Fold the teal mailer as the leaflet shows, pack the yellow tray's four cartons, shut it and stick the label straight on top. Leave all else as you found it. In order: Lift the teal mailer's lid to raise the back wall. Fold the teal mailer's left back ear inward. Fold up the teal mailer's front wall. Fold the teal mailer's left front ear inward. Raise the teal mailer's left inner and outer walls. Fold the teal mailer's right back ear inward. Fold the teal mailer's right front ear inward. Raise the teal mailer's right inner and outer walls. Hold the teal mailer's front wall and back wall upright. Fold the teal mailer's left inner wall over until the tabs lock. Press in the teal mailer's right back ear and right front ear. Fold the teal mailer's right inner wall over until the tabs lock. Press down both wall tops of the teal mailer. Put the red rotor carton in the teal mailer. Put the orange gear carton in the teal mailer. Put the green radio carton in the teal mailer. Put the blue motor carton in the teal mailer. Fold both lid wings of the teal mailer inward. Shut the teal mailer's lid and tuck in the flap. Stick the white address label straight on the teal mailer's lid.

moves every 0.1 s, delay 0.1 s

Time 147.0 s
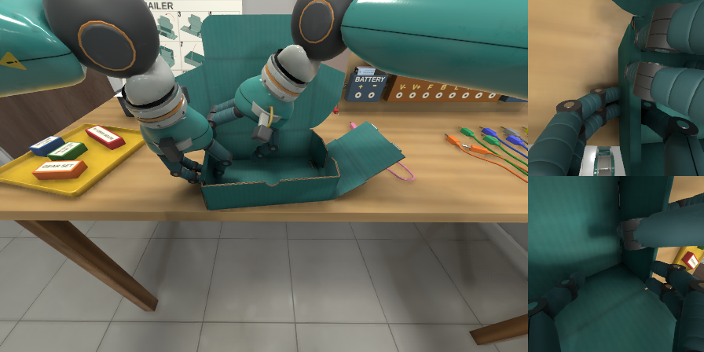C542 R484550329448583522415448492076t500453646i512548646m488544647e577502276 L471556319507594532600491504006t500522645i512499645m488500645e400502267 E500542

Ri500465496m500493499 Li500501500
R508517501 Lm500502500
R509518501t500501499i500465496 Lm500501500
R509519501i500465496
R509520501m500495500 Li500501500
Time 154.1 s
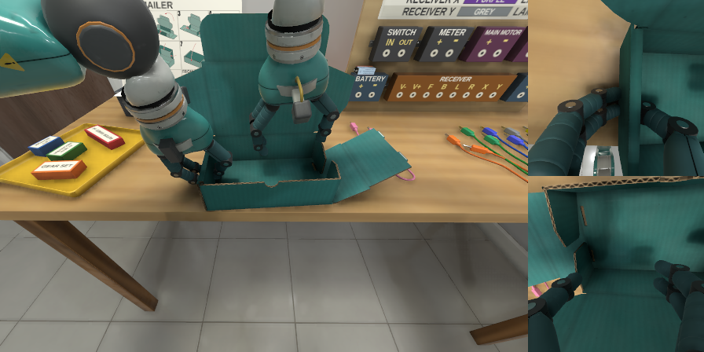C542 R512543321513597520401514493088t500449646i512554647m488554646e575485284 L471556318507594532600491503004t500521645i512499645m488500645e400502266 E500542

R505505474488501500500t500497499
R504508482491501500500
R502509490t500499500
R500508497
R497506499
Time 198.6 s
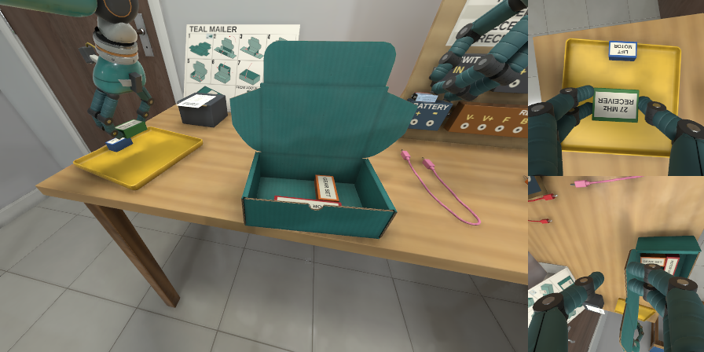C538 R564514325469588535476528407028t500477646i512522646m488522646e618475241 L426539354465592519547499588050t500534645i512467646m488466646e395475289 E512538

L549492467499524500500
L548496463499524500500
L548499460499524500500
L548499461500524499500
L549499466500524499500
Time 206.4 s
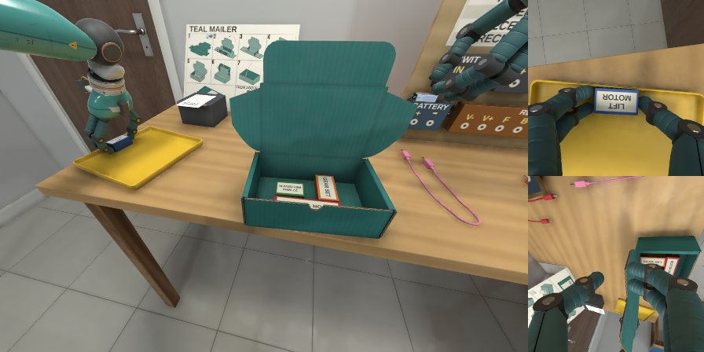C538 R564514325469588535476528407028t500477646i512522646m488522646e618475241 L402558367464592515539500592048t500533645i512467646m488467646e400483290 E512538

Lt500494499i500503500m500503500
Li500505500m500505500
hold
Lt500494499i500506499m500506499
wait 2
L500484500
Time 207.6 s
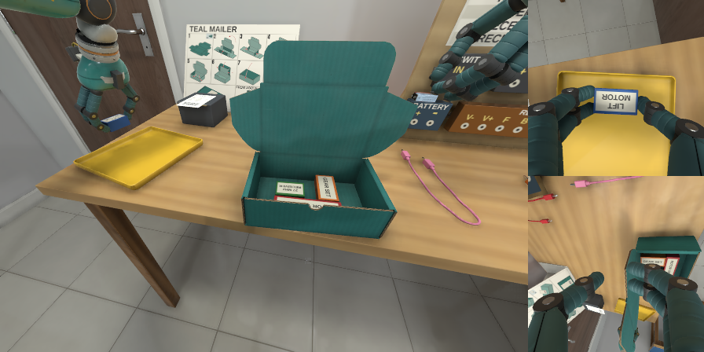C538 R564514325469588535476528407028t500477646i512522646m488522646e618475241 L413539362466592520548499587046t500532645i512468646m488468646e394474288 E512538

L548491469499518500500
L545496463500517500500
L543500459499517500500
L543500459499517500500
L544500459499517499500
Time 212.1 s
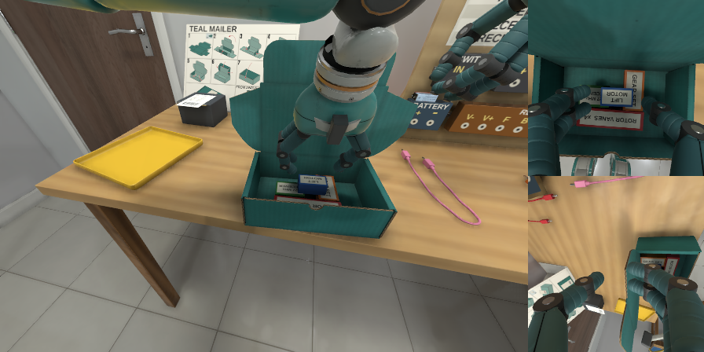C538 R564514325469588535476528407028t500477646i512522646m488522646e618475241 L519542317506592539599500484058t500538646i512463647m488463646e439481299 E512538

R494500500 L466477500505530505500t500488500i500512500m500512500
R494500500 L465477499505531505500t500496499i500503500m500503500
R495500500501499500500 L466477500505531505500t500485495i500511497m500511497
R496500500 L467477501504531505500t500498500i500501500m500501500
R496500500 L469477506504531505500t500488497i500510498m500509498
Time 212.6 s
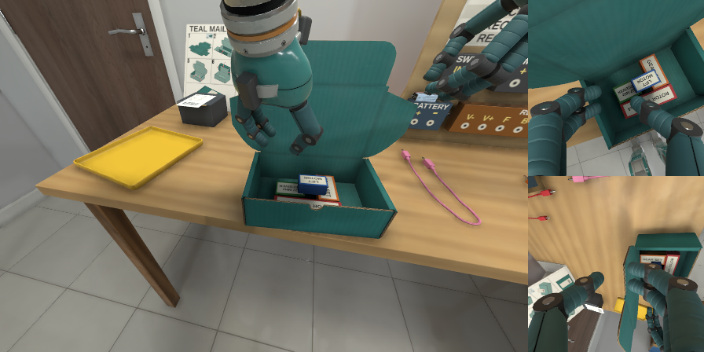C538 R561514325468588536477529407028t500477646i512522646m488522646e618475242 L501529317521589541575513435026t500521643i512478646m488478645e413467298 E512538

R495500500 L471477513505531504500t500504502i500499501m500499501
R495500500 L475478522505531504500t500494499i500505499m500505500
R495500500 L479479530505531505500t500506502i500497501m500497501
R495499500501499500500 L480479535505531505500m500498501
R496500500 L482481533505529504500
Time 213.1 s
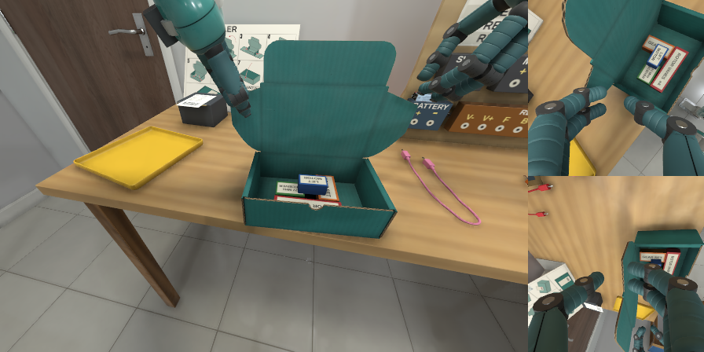C538 R558513325468588536477529407028t500477646i512522646m488522646e617475243 L488517328534588533525525407022t500519644i512481646m488480646e395455290 E512538

R498500500 L489487520503519503500t500502501
hold
L501500500
hold
hold
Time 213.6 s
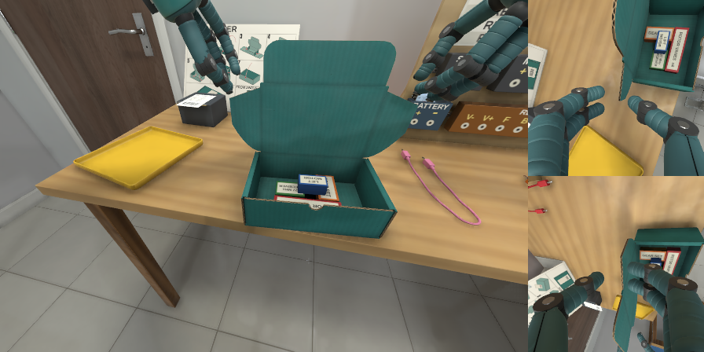C538 R557513325468588536477530407028t500477646i512522646m488522646e617476243 L484513335538588528503529404027t500523646i512479646m488479646e393454289 E512538

L499500500
R498506501t500505500i500495500m500496500 L502506500t500495500i500504501m500504501
R494517501 L507517500501501500500
R490526501500500499500t500505500m500496500 L510526500t500494500i500505500m500505500
R489527502t500505500i500495500m500496500e495510503 L511528500t500495500i500506500m500506500
R492520502501500500500t500505500i500495500m500496500 L508521500t500495500i500506500m500506500
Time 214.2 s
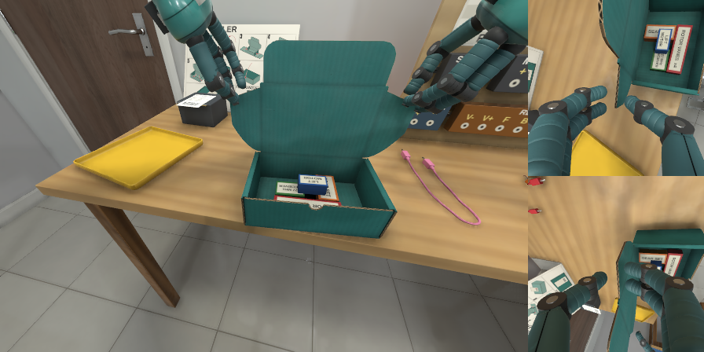C538 R554521326469588536478530407019t500482646i512517646m488518646e615480244 L487521335538588528502530405018t500518646i512482647m488482647e396459291 E512538

R497509501t500505500i500495500m500496500 L504509500t500495500i500506500m500506500
R499502499t500505500i500495500m500496500 L501502500t500495500i500506500m500506500
Rt500505500i500495500m500496500 Lt500495500i500506500m500506500
Rt500505500i500495500m500496500 Lt500495500i500506500m500506500
Rt500505500i500495500m500496500 Lt500495500i500506500m500506500
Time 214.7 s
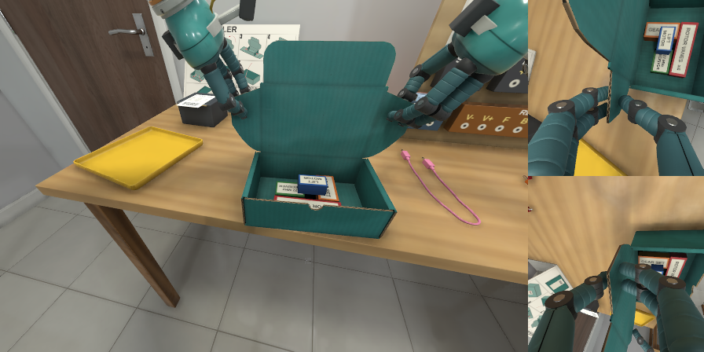C538 R553525326469587537477531408005t500489646i512510647m488513646e615481244 L489525335538588529502530405003t500510646i512491647m488491647e397460292 E512538

Rt500501500i500499500m500496500 Lt500497498i500503498m500504498
R499501498498505501500m500496500 L500500498498495500500t500491495i500507496m500508496
R498501496494514502500m500495500 L501501495495487499500t500485492i500511494m500512494e505496503
R497500494491521503500t500506498i500496499m500498499 L502500493492481499500t500484492m500512494e507496504
R496500493491523504500t500513495i500492497m500495498 L502499492490478499500i500511495m500513494
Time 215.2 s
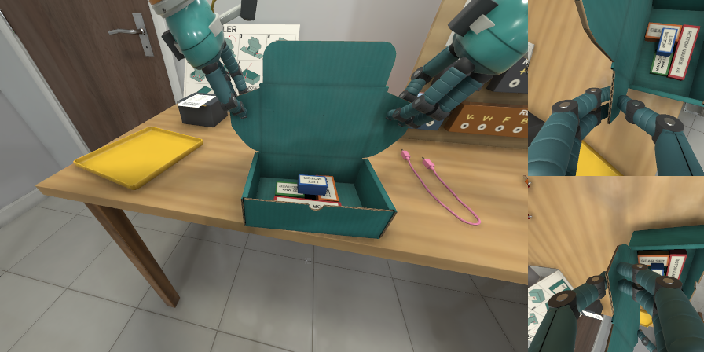C538 R553525325472589536464525410002t500489646i512509647m488508647e614480245 L489525334535589529515525404000t500508645i512494646m488492647e399459293 E512538

R495500492491523504500t500518491i500488495m500491495 L503499492491477498500
R494501492492522505500t500518491i500489495m500488494 L504500492492478497500i500510496
R493502492493522507500m500487494 L505501491492478495500i500509496m500515493
R492502492496522509500 L505501490493478493500
R491503491497522510500 L506502489495478491500
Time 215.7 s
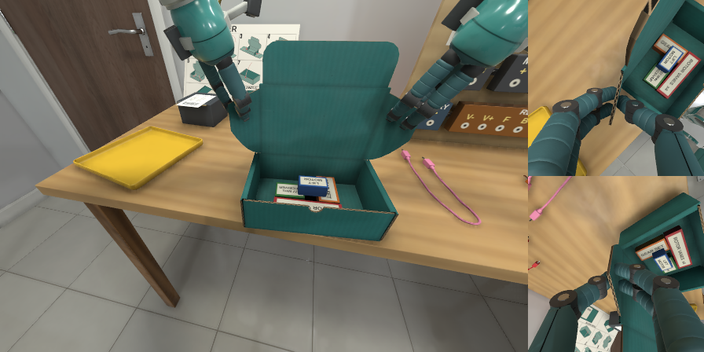C538 R551525321478592533428508431000t500492645i512505646m488509646e613482246 L489525329529592527554508416000t500508645i512494646m488492647e401460294 E512538

R491504491498522511500 L506503490495477490500
R491504492499522512500 L506503491496478490500
R491505493501521513500 L507504492497479489500
R492507493504519513500 L507505493497481487500
R492508494506519514500 L507506495498482486500m500512495
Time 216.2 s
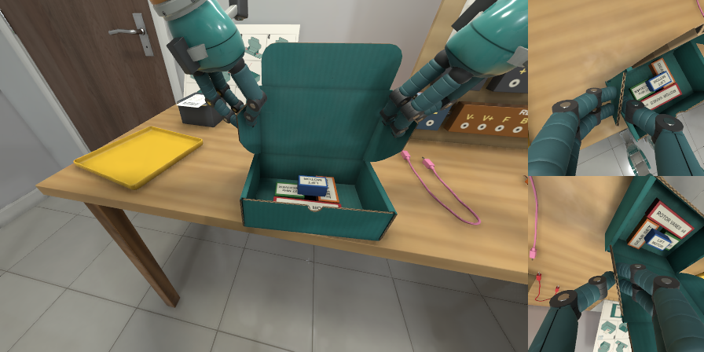C538 R547526316475587542406490466000t500493645i512506646m488508646e615489240 L492526325534588534583489445000t500508645i512494646m488493646e399466292 E512538

R492508495508519515500t500515493i500488495 L507507496499483486500
R492509495508518514500 L507508496500484485500
R494512495511515511500 L506510498502488487500
R495516496516511506500i500486493 L505513501506494490500
R497519497521507501500 L504516504510500493500i500507497m500513494
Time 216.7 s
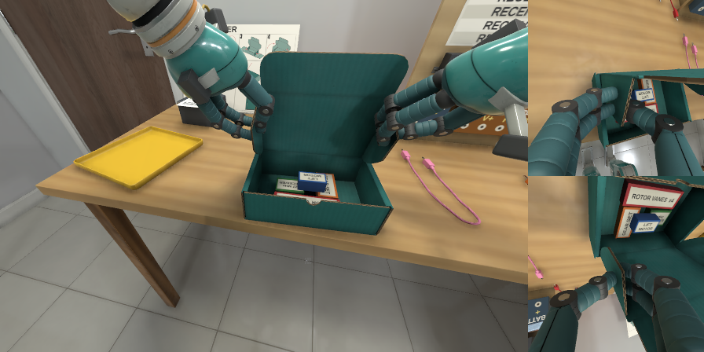C538 R544530314474572565404471493000t500494645i512508647m488509646e615503228 L495530323544578545589469468000t500509646i512495645m488492647e395477289 E512538

R498522497523505497500 L503518505513504496500e495521491
R498518497518503497500 L503515504511505497500
R498511498509501498500 L502508502i500507499
Rt500513494i500485492m500487494 Lt500483491i500507499
hold
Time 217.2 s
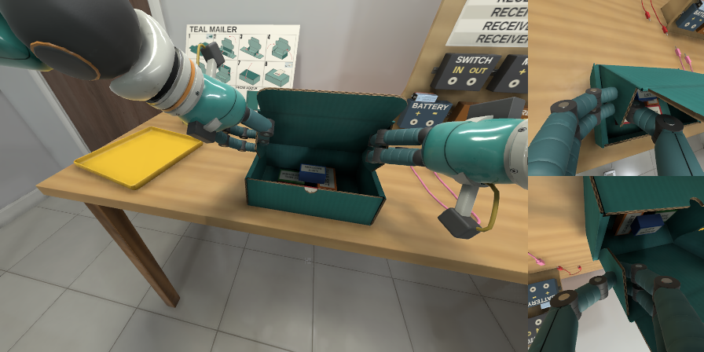C538 R544536313481550584403476493000t500494645i512508647m488509646e611516216 L496536325550567556586470460000t500509646i512494645m488492647e393484286 E512538

hold
Lt500491496i500504499m500507497
L501500499t500501500i500501500m500501500
Lt500502500i500499500m500498500
L500499498t500503500i500497500m500497500
L499497497t500503499i500496500m500496499
L497495496t500507499i500491500m500492499
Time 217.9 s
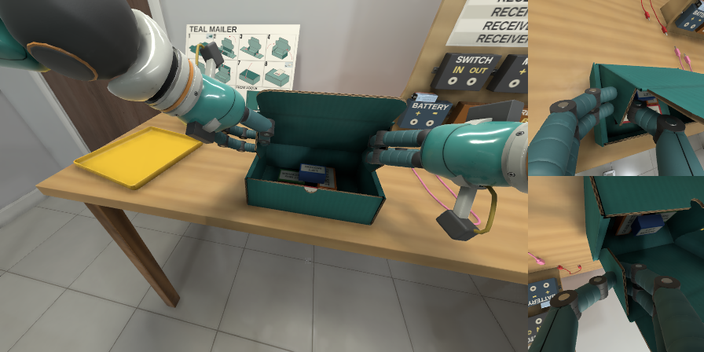C538 R544536313481550584403476493000t500494645i512507647m488509646e611516216 L495535325550567555586469460003t500512646i512493645m488490647e393484285 E512538

L493490492t500508500i500488501m500491499
L488485488m500493499
L486483486i500495501m500497500
L487484487t500501500
L493490492
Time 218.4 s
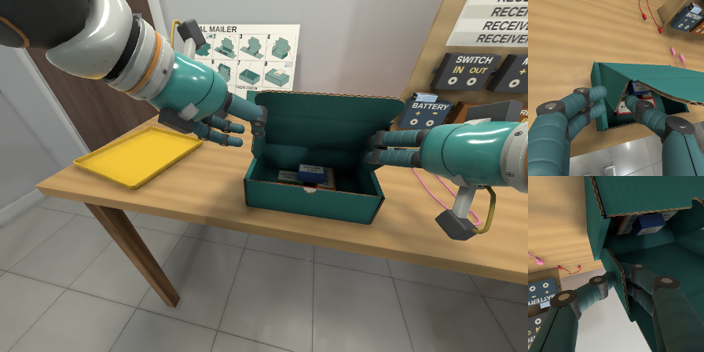C538 R544536313481550584403476493000t500494645i512507647m488509646e611516216 L490528319550567555586469459022t500520646i512480646m488480646e386478282 E512538

Rt500512495i500485492m500486493 L498497497
hold
hold
hold
L486492502t500505500i500496500m500496500
L474483504500501501500t500513500i500487500m500488500
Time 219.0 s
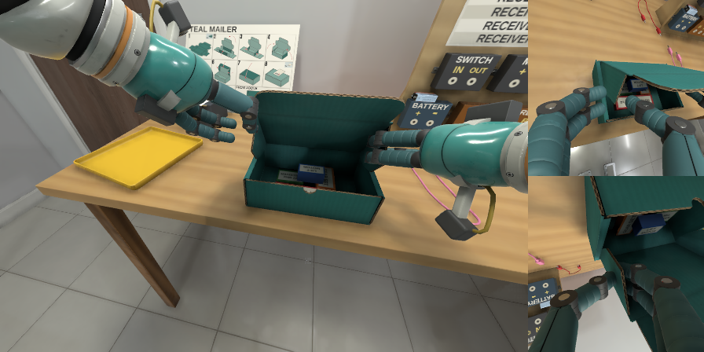C538 R543536313481550584403476493000t500493645i512507647m488509646e611516216 L489526317550567555586469459022t500520646i512481646m488480646e384476281 E512538

L477477505500505504500t500521500i500479500m500480500e482464488
L490477507501510507500t500526500i500474500m500474500e493463497
L501475510501514510500t500528500i500472500m500472500
L508475511501517512500t500526500i500472500m500471500
L511474510501519513500t500529499i500472500m500472500
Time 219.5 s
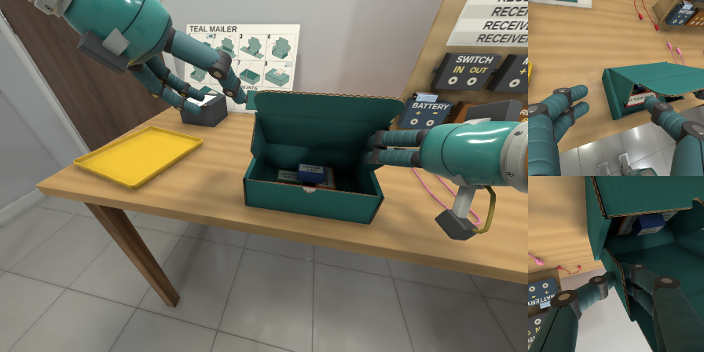C538 R543536313481550584403476492000t500493645i512507647m488510646e611516216 L482513321550572548581480445084t500551646i512450647m488450647e381457280 E512538

L512475510501519513500t500519499m500483500
L514476510501519513500t500512499i500489499m500489499
L517480509501519513500
L525488508501519513500t500501500
L532495508502519513500
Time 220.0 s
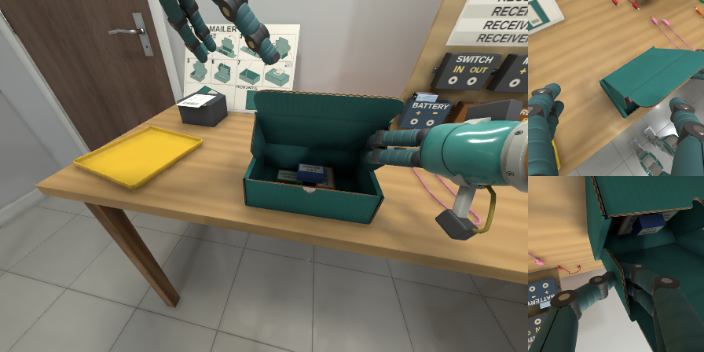C538 R543536313481550584403476493000t500493645i512507646m488510646e611516216 L490501326545583533559499420126t500576645i512426646m488426647e393448288 E512538

L535498508502519514500
Rt500511496i500484492m500485493 L535498507502519514500
L535498507501519513500
L535499507501518512500e551493513
L536504505502515510500
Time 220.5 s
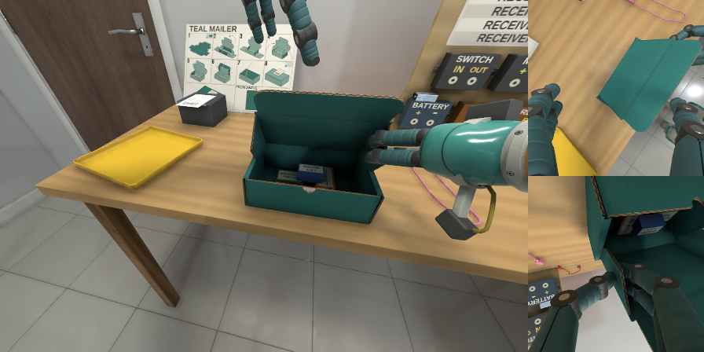C538 R543536313481550584403476493000t500493645i512507647m488510646e611516216 L508500330532592520526512404126t500575645i512426646m488426647e420446299 E512538

L536510502502512508500
L532514500501509506500
L527515500501507505500
L517515500
L508515499
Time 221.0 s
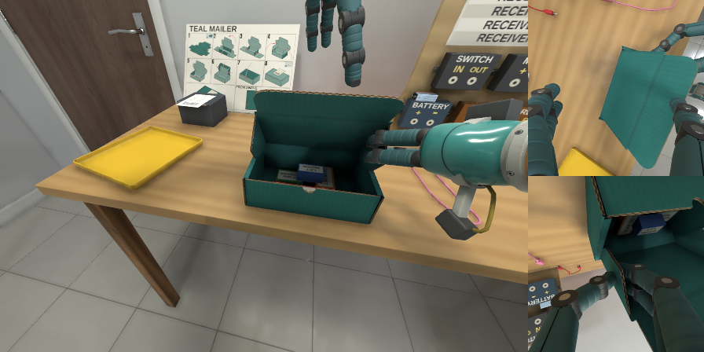C538 R543536313481550584403476493000t500493645i512507647m488510646e611516216 L524506330523596517506516401126t500575645i512426646m488426647e438448301 E512538

L502510500
hold
R501501501500500500500
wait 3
Ri500483491m500484493 L500501500
hold
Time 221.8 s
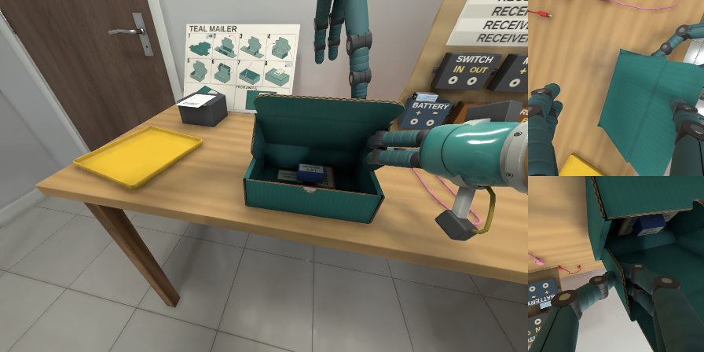C538 R544536313481550584403476492000t500493645i512507647m488510647e611516216 L526509330523596517505516402126t500575646i512426646m488426647e440450301 E512538

hold
R500501500t500505498i500491496m500492497 L500501500
R500500499t500500499i500500501m500499500
Rt500498500i500502500m500501500
R501499499t500497500i500503500m500503500
R501498497t500496500i500503499m500504499
R501496493t500491500i500508499m500508499
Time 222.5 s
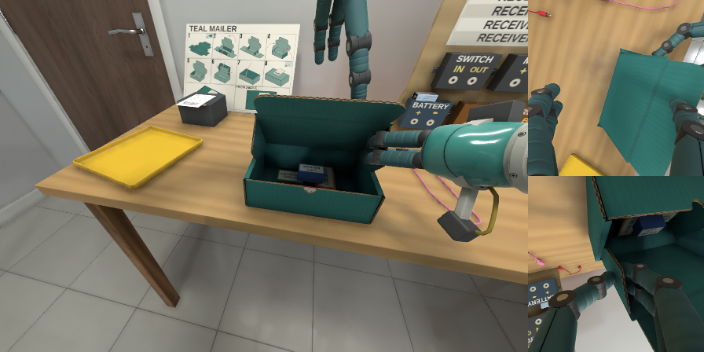C538 R544536312481550584403476493004t500490645i512510647m488513647e611516215 L526510330523596517505516401126t500575646i512426646m488426647e440450301 E512538

R503492486t500490500i500509499m500509499
R504488480m500505500
R505487478i500504500m500501500
R508488480499500501500
R524496488494498505500m500499500
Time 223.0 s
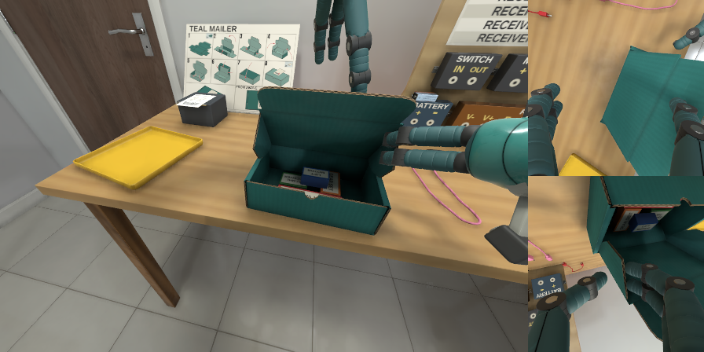C538 R546530302481551584403475493022t500480645i512519646m488520646e616512209 L526510330523596517505517402126t500575646i512426646m488426647e440450301 E512538

R538505498489495509500
R532509509485493512500
R518509517483493514500m500498500e518450517
R510508520483494514500
R509508519484494512500
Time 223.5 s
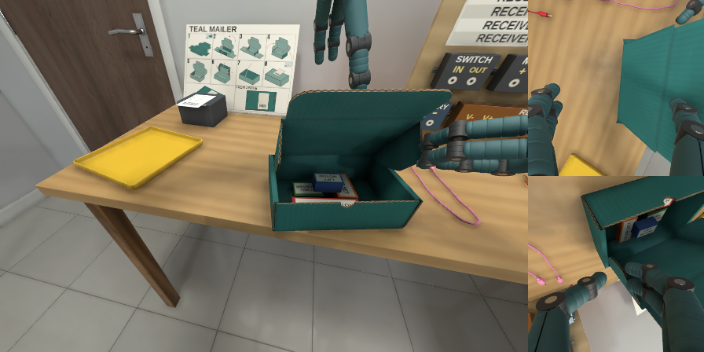C538 R559535306460564565412453492022t500480645i512519646m488520647e628488211 L526510330523596518505517402126t500575646i512426646m488426647e440450301 E512538

R509509517484495512500m500498500e498486523
R505509518485495512500e493503523
R497510517485494512500 L500500500
R492510517486494511500
R490509517487495511500
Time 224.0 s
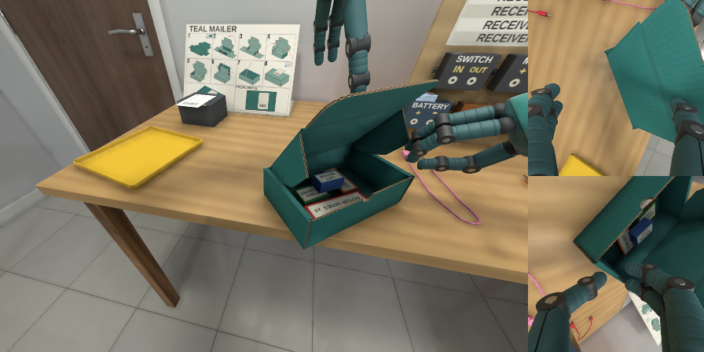C538 R559539316440568541425434499021t500480645i512519646m488518647e624488224 L526510330523596517505517402126t500575646i512426646m488426647e440450301 E512538

R490511515487495511500
R491511515487495510500m500501500
R492511516487495510500
R491513516487495510500t500497501
R493512511490497507500t500494502
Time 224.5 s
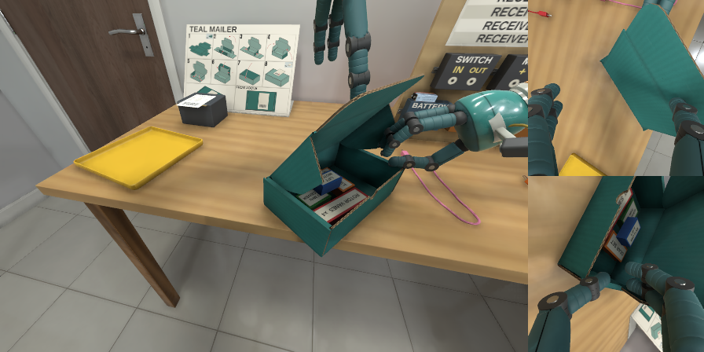C538 R554543324423561519439421509017t500486643i512519646m488521647e611496241 L526510330523596518505517402126t500574646i512426646m488426647e440450301 E512538

R497511504495499502500t500492503 Lt500502499
Rt500490503m500496499
Rt500488504
R500509499t500486504m500495499
R502506497t500485504m500495499 Lt500503499
R504502495t500484504m500495499
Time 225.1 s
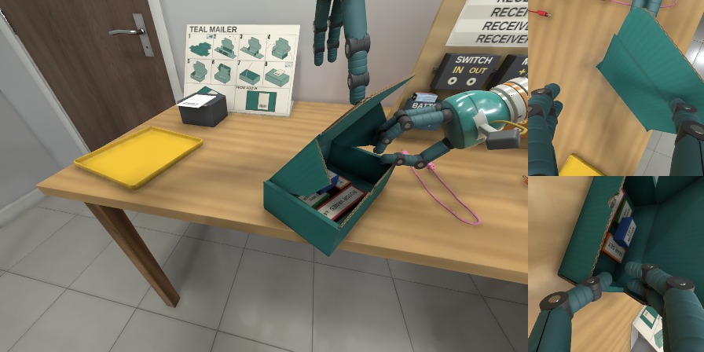C538 R553543325422560516440420510017t500486643i512519646m488521647e609496243 L526510330523596517505516401126t500574646i512426646m488426647e440450301 E512538

R507497492t500484504
R509492490m500497500
R506493490495503498500t500489502m500500501
R500497490490505495500t500497501m500502501
R497500491487507493500t500507499e506483501 Lt500499500
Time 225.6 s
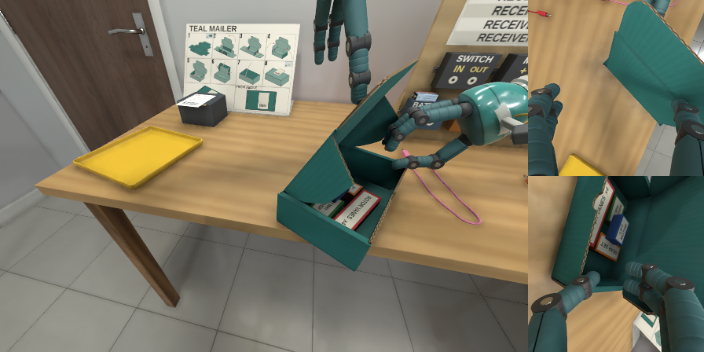C538 R555540321424563515439422516031t500470648i512519646m488517647e613493240 L526510330523596517505517402126t500577645i512426646m488426647e440450301 E512538

R496501491487507492500t500510498m500502500
R497501491487507492500t500509498
R496502490486507492500 Lt500499500
R495502492486507492500
R494503493487507492500 Lt500499501
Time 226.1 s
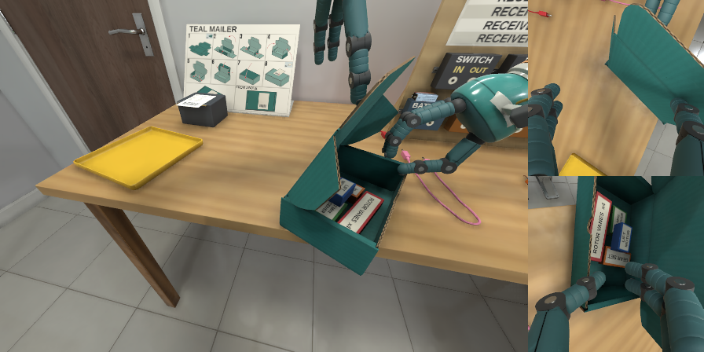C538 R554541316434575508433437540022t500479646i512519646m488519647e615487241 L526510330523596517505517402126t500576645i512426646m488426647e440450301 E512538

R493504493487507493500
R493505494487507493500
R493505494486506492500
R493505494486506492500
R496504496491505494500
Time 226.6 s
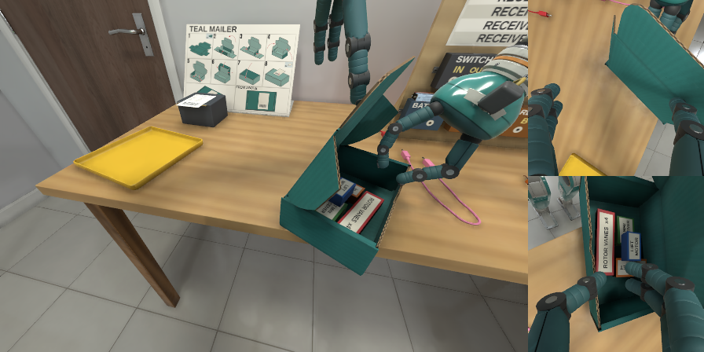C538 R550543312448585493432463563021t500480646i512519646m488519647e610482249 L526510330523596517505517402126t500575646i512426646m488426647e440450301 E512538

hold
R500501499499500500500
R500501499
hold
Rt500497500i500502500m500501500
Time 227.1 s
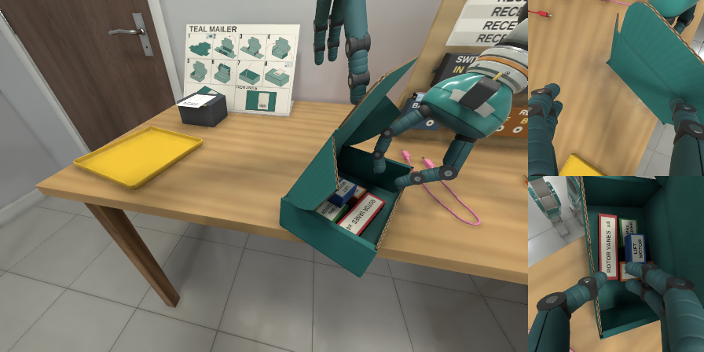C538 R550544311451586490433469567021t500481645i512519646m488519647e609481250 L526510330523596517505517402126t500575646i512426646m488426647e440450301 E512538

R500498500t500495500m500502500 L497497502
R500494500i500502500 L492492504
R503492498499499499500 L488488505
R507494496498497498500t500500501 L488489505
R510498495497496497500t500501500 L492493504
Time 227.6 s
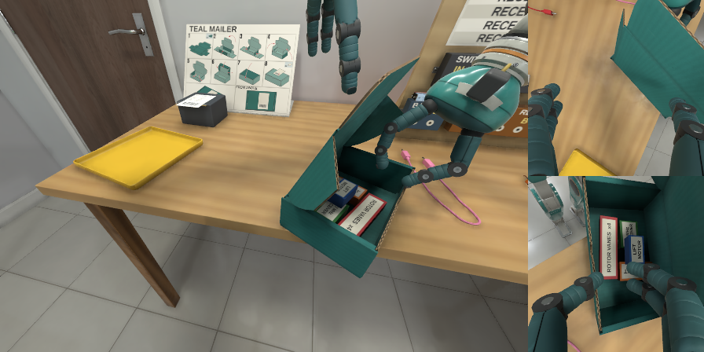C538 R551541310452587488431471567027t500476645i512521646m488521647e610480250 L522506332523596518505517402126t500575646i512426646m488426647e436448301 E512538

R512501495496496496500 L497497501
R511505495496496496500
R508509495497496497500
R505508497
R502503498499499499500
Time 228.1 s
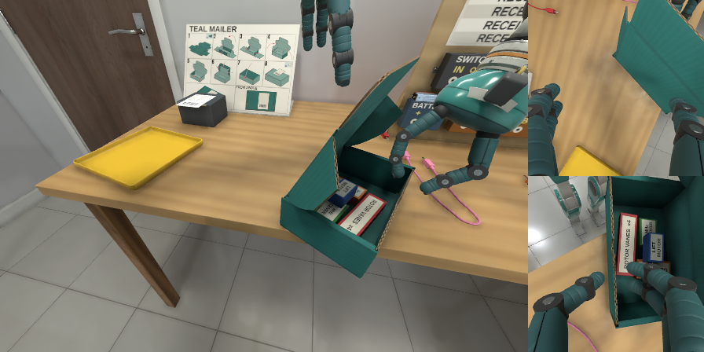C538 R556544307458588480425479563026t500477645i512521646m488521647e609480251 L521505332523596517505517402126t500575646i512426646m488426647e436447301 E512538

hold
R500500500
Rt500502500i500499500m500498500
R499507499501501500500t500503499i500498499m500497499
R497516496t500501500i500499500m500499500e501504498
R495521494500501500500t500504499i500497499m500497499
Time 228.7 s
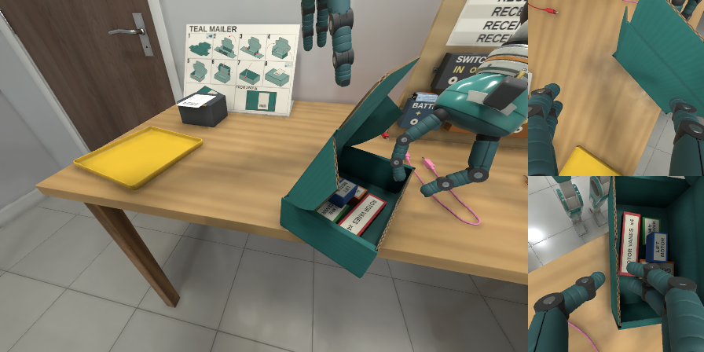C538 R556545307458589480425479563024t500479645i512520646m488520647e609480251 L521505332523596518505517402126t500575646i512426646m488426647e436447301 E512538

R492520495t500500501i500500501m500500501
R493514497t500503500i500498500m500497500
R497506499t500499501i500500501m500501501
Rm500501500
Rt500499500
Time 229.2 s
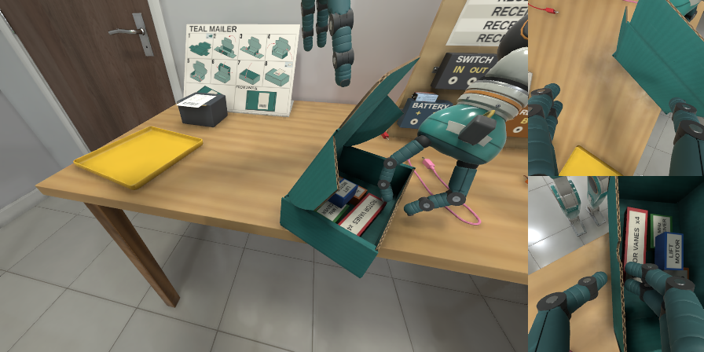C538 R554553305458589480426479564021t500481646i512519647m488518647e608483251 L521505332523596517505517402126t500575646i512426646m488426647e436447301 E512538

Rt500502500i500498500m500498500
Rt500506500i500494500m500494500
Rt500505500
Rt500505500i500494500m500494500
Rt500505500i500494500m500494500
Rt500505500i500494500m500494500
